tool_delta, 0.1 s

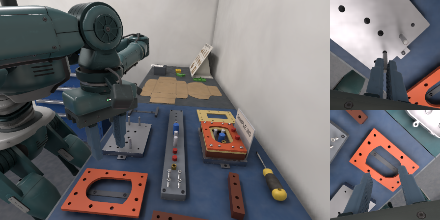R -100 214 273, 0 100 0, -66 0 -75, 40. L -147 322 483, 0 100 1, 43 0 -90, 7. Base. Camera 1202, 2 43 90, 100 -4 0

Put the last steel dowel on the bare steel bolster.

R500500500 L500499506499499500493 B500500500
